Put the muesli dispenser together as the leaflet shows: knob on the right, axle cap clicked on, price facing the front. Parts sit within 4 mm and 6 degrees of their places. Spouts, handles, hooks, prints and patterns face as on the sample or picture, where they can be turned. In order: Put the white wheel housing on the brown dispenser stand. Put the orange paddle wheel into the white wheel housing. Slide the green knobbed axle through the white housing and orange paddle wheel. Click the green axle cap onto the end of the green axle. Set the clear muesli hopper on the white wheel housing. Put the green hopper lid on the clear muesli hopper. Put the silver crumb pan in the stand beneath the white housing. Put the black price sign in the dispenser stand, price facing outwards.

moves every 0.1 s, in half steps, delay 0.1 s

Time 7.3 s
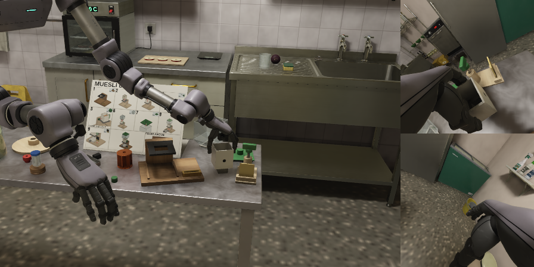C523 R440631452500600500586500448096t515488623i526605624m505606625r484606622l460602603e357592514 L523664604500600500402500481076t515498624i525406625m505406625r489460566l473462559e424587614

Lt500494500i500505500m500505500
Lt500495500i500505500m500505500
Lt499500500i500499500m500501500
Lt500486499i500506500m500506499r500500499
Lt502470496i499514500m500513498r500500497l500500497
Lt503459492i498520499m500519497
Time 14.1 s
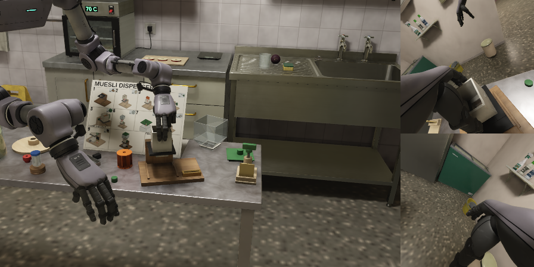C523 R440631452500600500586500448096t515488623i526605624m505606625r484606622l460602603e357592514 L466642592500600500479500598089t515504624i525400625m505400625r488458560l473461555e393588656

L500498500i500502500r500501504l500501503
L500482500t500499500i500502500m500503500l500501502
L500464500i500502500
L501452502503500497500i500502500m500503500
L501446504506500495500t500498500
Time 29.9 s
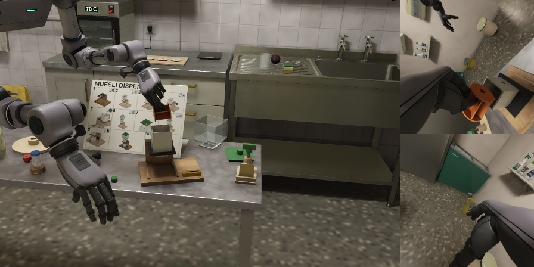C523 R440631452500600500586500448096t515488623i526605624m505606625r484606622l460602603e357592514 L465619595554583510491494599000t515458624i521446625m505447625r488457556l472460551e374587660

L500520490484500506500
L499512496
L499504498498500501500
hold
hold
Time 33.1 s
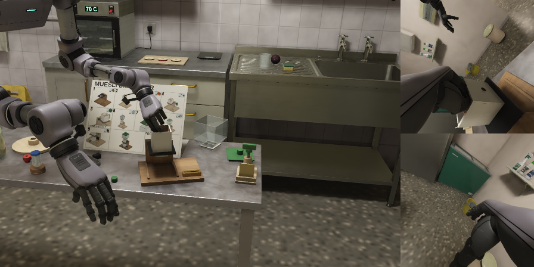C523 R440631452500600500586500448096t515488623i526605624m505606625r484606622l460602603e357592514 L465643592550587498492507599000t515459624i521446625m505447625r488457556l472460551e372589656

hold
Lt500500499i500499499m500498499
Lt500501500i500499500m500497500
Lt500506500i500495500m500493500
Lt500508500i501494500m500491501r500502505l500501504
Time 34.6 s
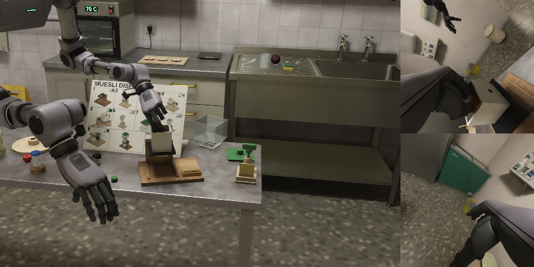C523 R440631452500600500586500448096t515488623i526605624m505606625r484606622l460602603e357592514 L465636592550587498491507599009t515463623i522438625m505440624r489460565l473462559e372588658

L518444490498492504500t503481491i499509497m500509496l500500499
L543454477498482510500t500502500i500499500m500496501r500500501l500500501
L554462471499480511500t499520505i501490502m500486504r500500503l500500502
L541468471499484508500t499525506i501487502m500483504l500500502
L521480485499490506500l500500502
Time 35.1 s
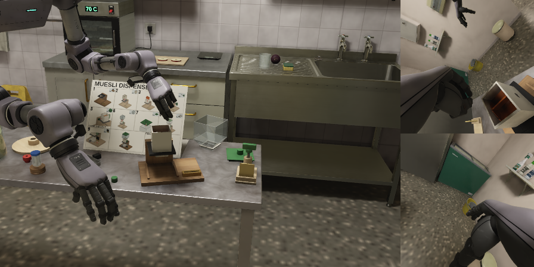C523 R440631452500600500586500448096t515488623i526605624m505606625r484606622l460602603e357592514 L474624588545589502480507598009t516462622i522437624m505438624r489460565l473462558e381590655

L508492494t500510501
L502498499i500499500
hold
hold
B499502499
B498506497
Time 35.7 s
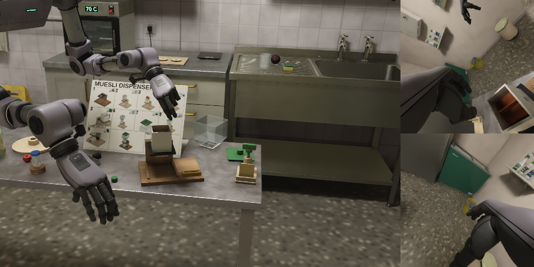C523 R440631452500600500586500448096t515488623i526605624m505606625r484606622l460602603e357592514 L475622587543590504476507597032t515476624i523430625m505429625r489460566l473462560e384592650

B496511493
B494517488
B491524484
B490530480
B488534477
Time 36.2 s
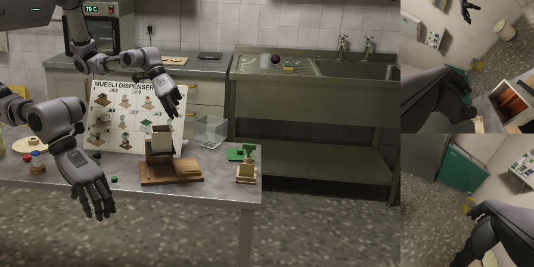C523 R438631456500600500584500445096t515488623i526605624m505606625r484606622l460602603e356592521 L477622589543590502480507598032t515476624i523430625m505429625r489460566l473462560e388592656

B486539473
B485545470
B484549467
B482553465
B481557462
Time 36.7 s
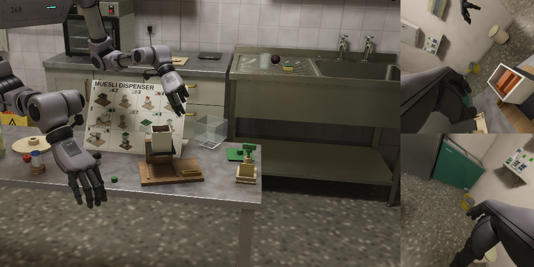C523 R430631470500600500578500437096t515488623i526605624m505606625r484606622l460602603e356592543 L484622599543590498490507599032t515477624i523430625m505429625r489460566l473462560e402592674

B480561459
B479564457
B478566456
B478567455
B478568455
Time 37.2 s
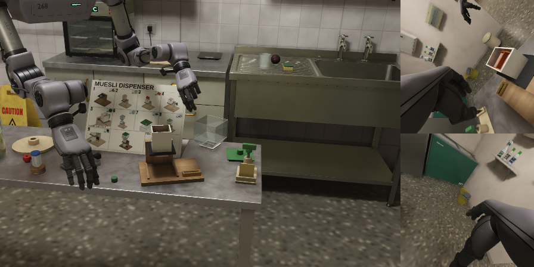C523 R422631492500600500567500426096t515488623i526605624m505606625r484606622l460602603e361592575 L495622611542590491506507600032t515477624i523430625m505429625r489460566l473462560e426592698

B478569454
B478570453
B477570453
B477569454
B478567455
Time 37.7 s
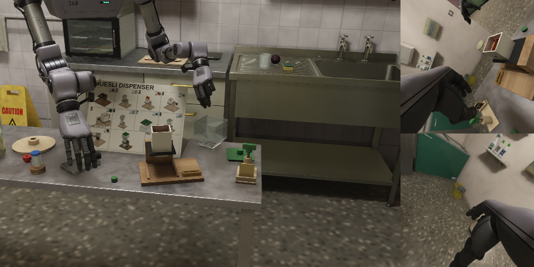C523 R418631515500600500554500416096t515488623i526605624m505606625r484606622l460602603e371592610 L509622620540590485521507597032t515477624i523430625m505429625r489460566l473462560e457592720

B480564457
B480563458
B480560460
B481555463
B483551465
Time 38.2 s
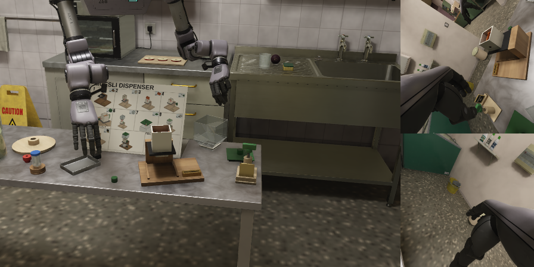C523 R417631539500600500540500408096t515488623i526605624m505606625r484606622l460602603e387592641 L524622629537590478537507593032t515477624i523430625m505429625r489460566l473462560e489592735

B484547469
B485543472
B487538474
B489533477
B491527482
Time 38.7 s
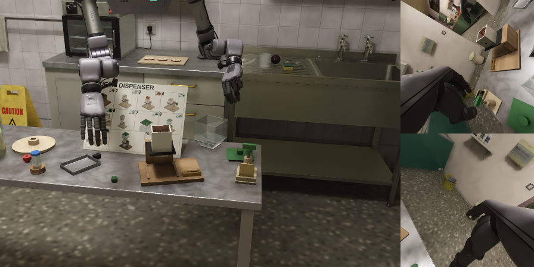C523 R420631559500600500527500404096t515488623i526605624m505606625r484606622l460602603e401592661 L537622633534590473549507587032t515477624i523430625m505429625r489460566l473462560e513592742

B492520487
B494514490
B497509494
hold
hold
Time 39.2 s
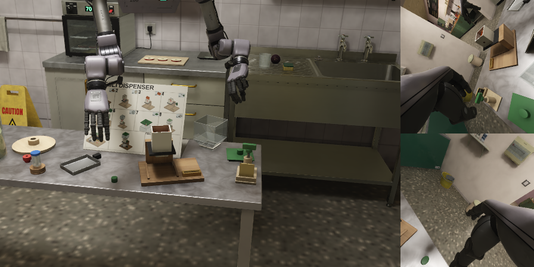C523 R421631566500600500523500403096t515488623i526605624m505606625r484606622l460602603e407592669 L542622634532590472553507584032t515477624i523430625m505429625r489460566l473462560e524592745

hold
hold
hold
hold
L500502497
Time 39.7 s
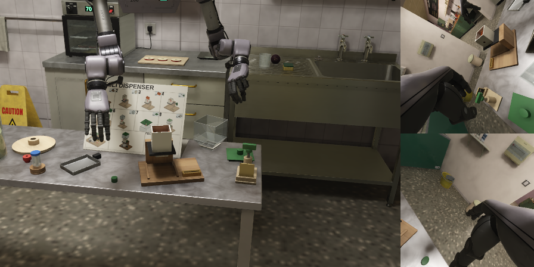C523 R421631566500600500523500403096t515488623i526605624m505606625r484606622l460602603e407592668 L542622634532590472553507584032t515477624i523430625m505429625r489460566l473462560e524592745

L502510483501496502500
L501520463501492504500
L500534440502486509500
L501542426503480510500
L504548417506476511500
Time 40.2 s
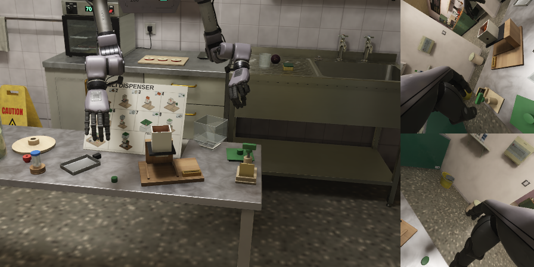C523 R421631566500600500523500403096t515488623i526605624m505606625r484606622l460602603e407592668 L543627627531592474548508587032t515477624i523430625m505429625r489460566l473462560e519596735

L508550416509476511500
L511550419509476511500
L511544431509478508500
L510542453509484505500
L510534471505490503500
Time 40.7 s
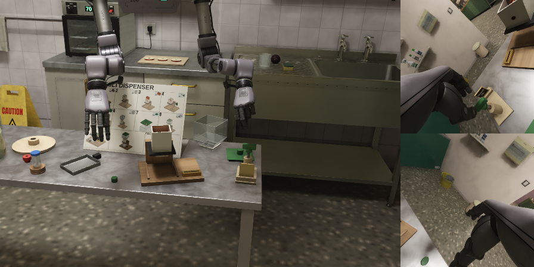C523 R421631566500600500523500403096t515488623i526605624m505606625r484606622l460602603e407592668 L545640606525596488527505596032t515477624i523430625m505429625r489460566l473462560e510597709

L507518489
L502506499500498500500
hold
hold
L504514499
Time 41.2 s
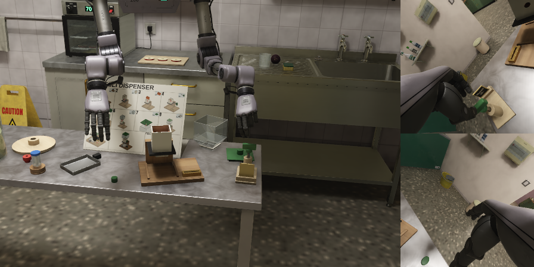C523 R421631566500600500523500403096t515488623i526605624m505606625r484606622l460602603e407592668 L546644602524597492522503597032t515477624i523430625m505429625r489460566l473462560e510596703

L509530498
L510538497500498500500
L510538497
L507532496
L506530498
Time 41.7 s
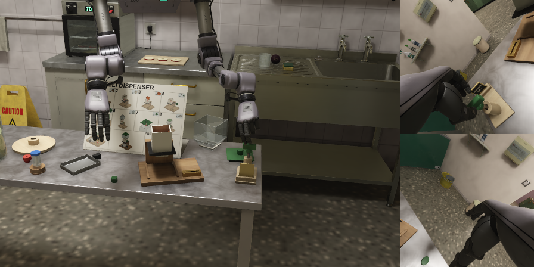C523 R421631566500600500523500403096t515488623i526605624m505606625r484606622l460602603e407592668 L548652602524597492522503598032t515477624i523430625m505429625r489460566l473462560e511595702

L506524498
L504520499
L504510499
hold
L500500500
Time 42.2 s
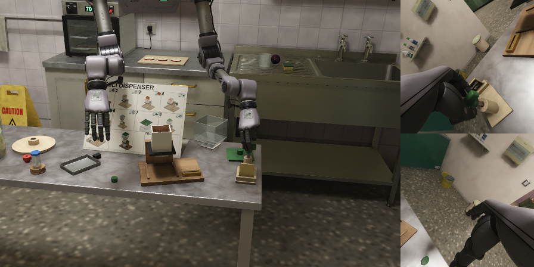C523 R421631566500600500523500403096t515488623i526605624m505606625r484606622l460602603e407592668 L549658601524597492522503598032t515477624i523430625m505429625r489460566l473462560e512595700

Lt500498500i500502500m500502500
Lt500495500i500505500m500505500
Lm500505500
Lt500496500i500505500m500505500
Lt500496500i500505500m500505500
Li500505500m500505500
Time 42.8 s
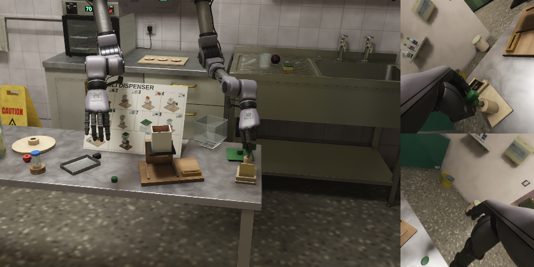C523 R421631566500600500523500403096t515488623i526605624m505606625r484606622l460602603e407592668 L549658601524597492522503598022t515472624i522435625m505435625r489460566l473462560e512595700

Lt500497500i499505500m500505500
Lt500496500i499505500m500505500
Li499506500m500505500
Lt500501500i499506500m500506500
Lt500492498i500504498m500503498
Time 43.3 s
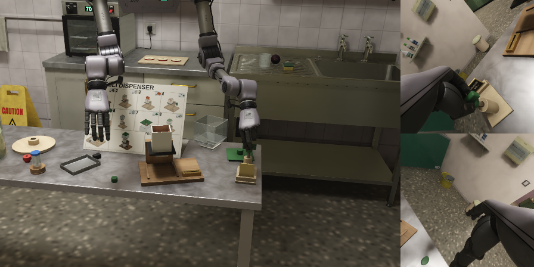C523 R421631566500600500523500403096t515488623i526605624m505606625r484606622l460602603e407592668 L549658601524597492522503598011t515468625i521442626m505442626r489460566l473462560e512595700

Lt502477492i499509496m500508495r500500498l500500498
Lt504463483i499515492m500513491r500500497
Lt505463482i499518492m500516491r500500497l500500497
Li498520491m500517490r500500497
Lr500500497l500500498
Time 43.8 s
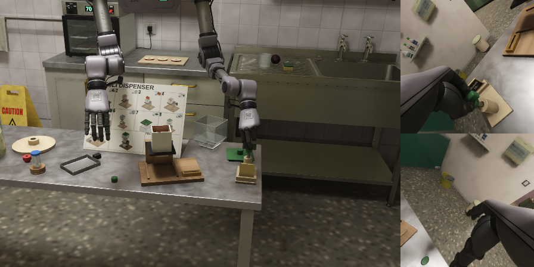C523 R421631566500600500523500403096t515488623i526605624m505606625r484606622l460602603e407592668 L549658601524597492522503598007t515466624i521443625m505443625r489460563l473462558e512595700

Lr500500497l500500498
Lr500500497l500500498
hold
Lr500499498l500499498
hold
hold
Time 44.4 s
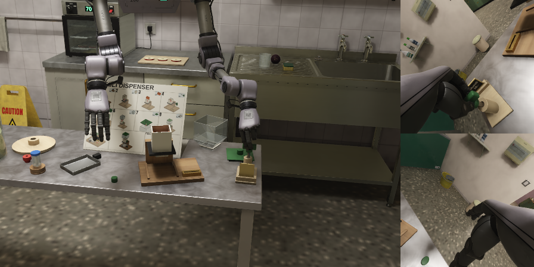C523 R421631566500600500523500403096t515488623i526605624m505606625r484606622l460602603e407592668 L549658601524597492522503598007t515466624i521443625m505443625r489460558l473462554e512595700

L499500498r500499498l500499498
hold
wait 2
L500482500
L500464500
L502454499
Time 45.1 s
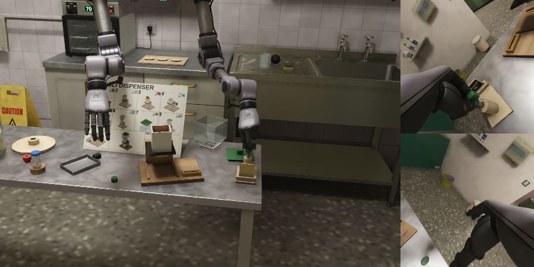C523 R421631566500600500523500403096t515488623i526605624m505606625r484606622l460602603e407592668 L549657601524597492522503598007t515466624i521443625m505443625r488458556l472460551e512595700

L500454500
L500454500
L500456500
L502460499501500504500
L500468500500498510500
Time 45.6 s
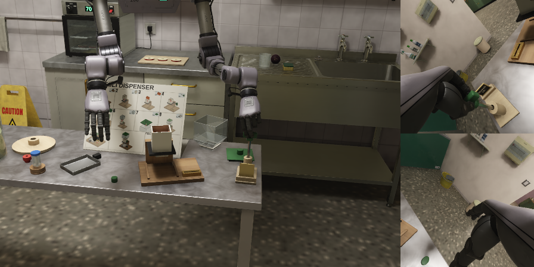C523 R421631566500600500523500403096t515488623i526605624m505606625r484606622l460602603e407592668 L549644601524597492522503598007t515466624i521443625m505443625r488458556l472460551e512595702

L497480500500496518500
L490490500499494527500
L486496499500494531500
L483502498499494537500
L480504501499492537500
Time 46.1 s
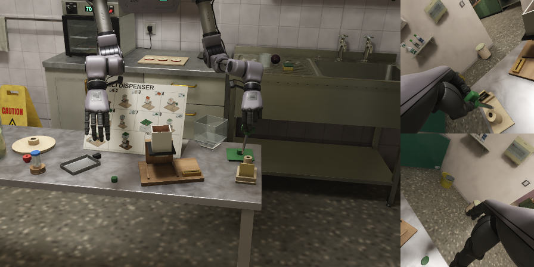C523 R421631566500600500523500403096t515488623i526605624m505606625r484606622l460602603e407592668 L547640601508599492517507598007t515466624i521443625m505443625r488458556l472460551e518594702

L478506502499492537500
L476508502499492537500
L474508500499492537500
L473510502499494537500
L473510502499494537500
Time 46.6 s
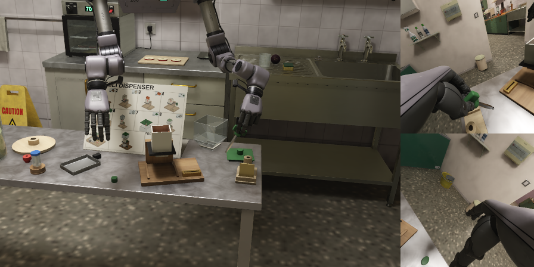C523 R421631566500600500523500403096t515488623i526605624m505606625r484606622l460602603e407592668 L539641601472595490506512599007t515466624i521443625m505443625r488458556l472460551e523593704

L473512502499492537500
L470512501498492535500
L468512503498492535500t506465482m500517491r500499500l500499499
L467512501499494537500
L467514501499494537500
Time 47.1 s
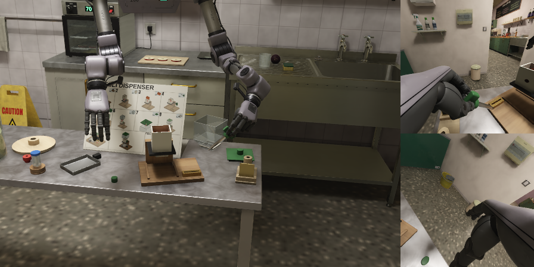C523 R421631566500600500523500403096t515488623i526605624m505606625r484606622l460602603e407592668 L529644601442580486495514599007t515465624i521443625m505443625r488458556l472460551e526592705

L466512500499492537500
L463514499499492537500
L463514499499494537500
L462514498499494537500
L459514497499494537500
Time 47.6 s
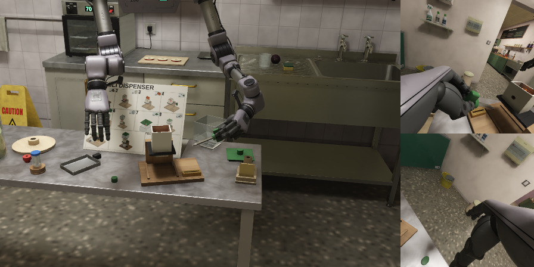C523 R421631566500600500523500403096t515488623i526605624m505606625r484606622l460602603e407592668 L520647601421558481485512598007t515465624i521443626m505443625r488457556l472460550e525592702

L456512497500494534500
L458510496499494530500
L463508496499496524500
L471504496500496516500
L482500497501498507500
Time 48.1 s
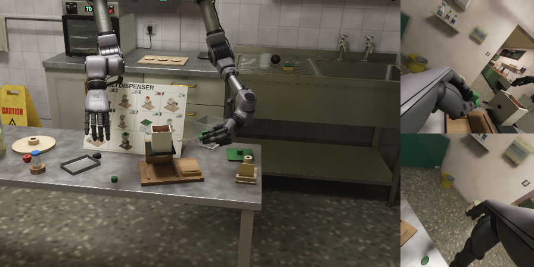C523 R421631566500600500523500403096t515488623i526605624m505606625r484606622l460602603e407592668 L507649600408529475476506597007t515465624i521443626m505443625r488457556l472460550e523591696

hold
hold
hold
L493502498498502504500
L486502496495504507500
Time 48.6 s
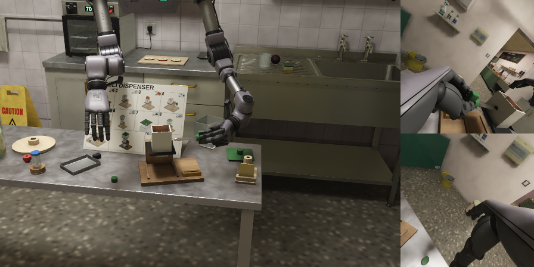C523 R421631566500600500523500403096t515488623i526605624m505606625r484606622l460602603e407592668 L505649599407526474475505597007t515465624i521443626m505443625r488457556l472460550e521591696

L481498492
L481498495
L480500498
L482500497
L485500497
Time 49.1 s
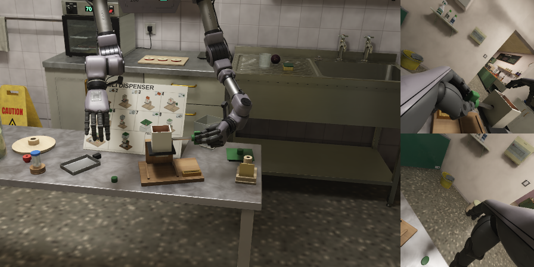C523 R421631566500600500523500403096t515488623i526605624m505606625r484606622l460602603e407592668 L500649598406523475476507597007t515465624i521443626m505443625r488457556l472460550e520591693

L485500497
L486500496
L486498496
hold
hold
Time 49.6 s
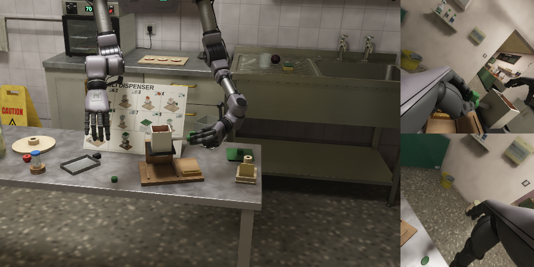C523 R421631566500600500523500403096t515488623i526605624m505606625r484606622l460602603e407592668 L496649597406523475476507597007t515465624i521443626m505443625r488457556l472460550e517591693

hold
hold
L485500497500498500500
L468500495500496500500
L461500496500496500500
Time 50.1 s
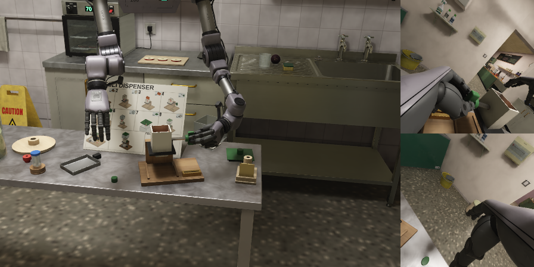C523 R421631566500600500523500403096t515488623i526605624m505606625r484606622l460602603e407592668 L494649597406523475475507597007t515465624i521443626m505443625r488457556l472460550e516592694

L463500496
L469498494500498500500
L475498495
L479500497
L479500497
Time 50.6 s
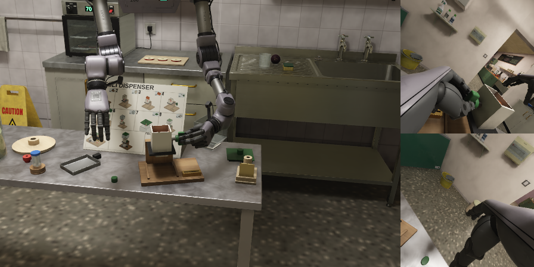C523 R421631566500600500523500403096t515488623i526605624m505606625r484606622l460602603e407592668 L485649596407523473474507596007t515465624i521443626m505443625r488457556l472460550e509594696

L481500495
L485500497
L492498496
Lt507465483i498521490
hold
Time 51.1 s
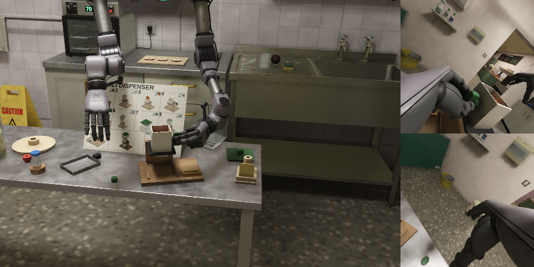C523 R421631566500600500523500403096t515488623i526605624m505606625r484606622l460602603e407592668 L481649595407523473474507596007t515465624i521443626m505443625r488457556l472460550e507594696

L500500500
hold
hold
Rr500499500
Rr502480500l502492504
Rr504448487l508464505
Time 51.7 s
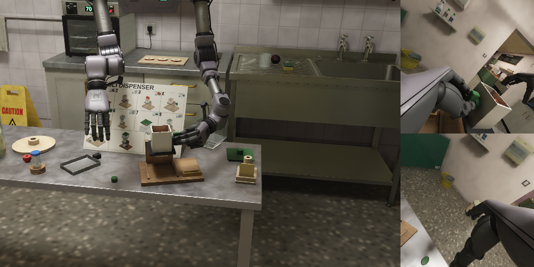C523 R421631566500600500523500403096t515488623i526605624m505606625r484606622l460602603e407592668 L481649595407523473474507596007t516466624i521443625m505444625r488457556l472460550e507594695

Rr505439457l512440485
Rr502460448l510448457
Rr500487464l504475455
Rr500499485l500496475
Rr500500495l500501491
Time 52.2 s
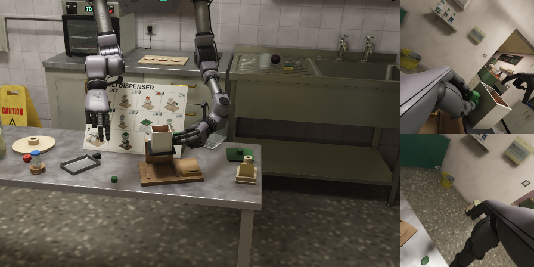C523 R421631566500600500523500403096t515488623i526605624m505606625r489540572l473536569e407592668 L481649595407523473474507596007t516466624i521443626m505444625r488457556l472460550e507594695

R500502500t500501501i500499501m500498500l500501496
R498514504502494499500t500505501i500495501m500495500 Lt504465483
R496530511500488497500t500508501i499492501m500492500
R491542515499480496500t500510501i499492500m500490500
R491548518499474496500t500510500i500495498m500489500
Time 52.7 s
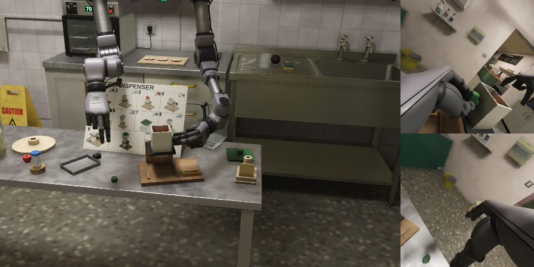C523 R421634567501600500527500404091t515493624i525597627m505601625r489540567l473537560e406593669 L481649595407523473474507596007t516466624i521443625m505444625r488457556l472460550e507594695

R492554519499470496500t500510500i500497498m500489500
R497558521499468496500t500510500i500496499m500489500
R502562524500466497500t500511500i499493500m500490500
R506562523499468498500t500511500i499490500m500490500
R512566524498466501500t500511500i499490500m500490500
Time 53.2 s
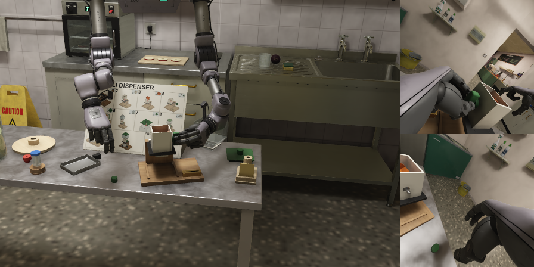C523 R419649572504600501553498415062t515509624i524588625m505584625r489540567l473537560e397595671 L481649595407523473474507596007t516466624i521443625m505444625r488457556l472460550e507594695

R513568523500466503500t500503500i499489500m500495500
R515562519500470503500t500502500i500495500m500496500
R514556514498476504500t500502500i500495500
R510548512498482504500t500504500i500498500m500497500r500500499
R508536506500488503500t501516497i499492499m500492498r500500497l500500498
